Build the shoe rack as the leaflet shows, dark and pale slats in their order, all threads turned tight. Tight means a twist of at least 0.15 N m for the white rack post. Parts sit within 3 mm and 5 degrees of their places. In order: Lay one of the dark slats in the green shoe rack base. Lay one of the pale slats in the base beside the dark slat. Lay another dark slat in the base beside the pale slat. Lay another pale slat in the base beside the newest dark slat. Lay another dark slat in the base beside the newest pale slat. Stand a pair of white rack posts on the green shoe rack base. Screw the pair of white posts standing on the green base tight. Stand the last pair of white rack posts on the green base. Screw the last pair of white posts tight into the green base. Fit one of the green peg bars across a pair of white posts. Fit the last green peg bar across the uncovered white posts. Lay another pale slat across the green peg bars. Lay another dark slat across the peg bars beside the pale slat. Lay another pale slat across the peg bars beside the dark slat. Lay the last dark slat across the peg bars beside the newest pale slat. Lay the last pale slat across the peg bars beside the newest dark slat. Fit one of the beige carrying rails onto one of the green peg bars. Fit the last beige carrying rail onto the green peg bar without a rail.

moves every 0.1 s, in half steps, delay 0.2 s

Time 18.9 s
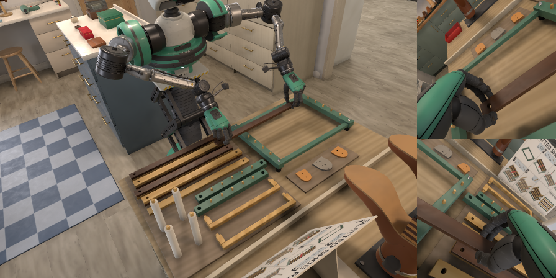C540 R495687466502600500554499416023t516527624i524565625m506566626r490543556l478541551e405599474 L574688518499600499448500585023t516472624i524434626m507435626r490457556l478458550e566617622

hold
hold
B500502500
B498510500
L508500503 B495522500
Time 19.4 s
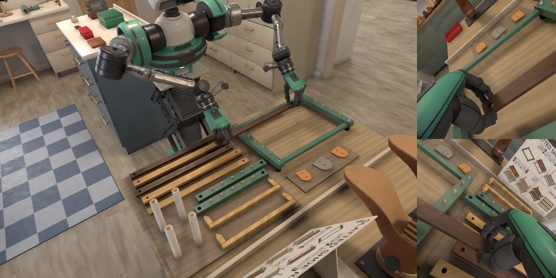C540 R495686466502600500554499416023t515528624i524565625m506566626r490543556l478541551e405599474 L574688519499600499448500585023t516472624i524434626m507435626r490457556l478458550e566617623

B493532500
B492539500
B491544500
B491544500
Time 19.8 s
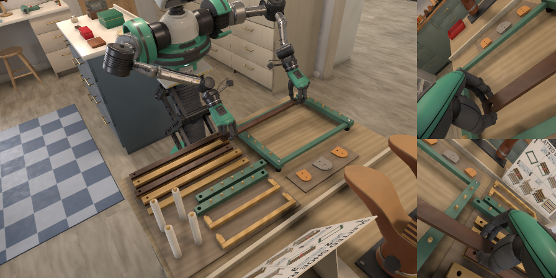C540 R502686473503600500554499416023t515528624i524565625m506566626r490543556l478541551e411599480 L581688526499600499448500585023t516472624i524434626m507434626r490457556l478458550e572617629

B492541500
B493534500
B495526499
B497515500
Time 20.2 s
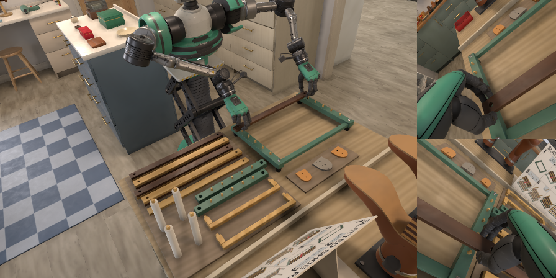C540 R517686487502600500554498416023t515528624i524565625m506566626r490543556l478541551e425599493 L596688539499600499448500585023t516472624i524434626m507434626r490457556l478458550e586617642

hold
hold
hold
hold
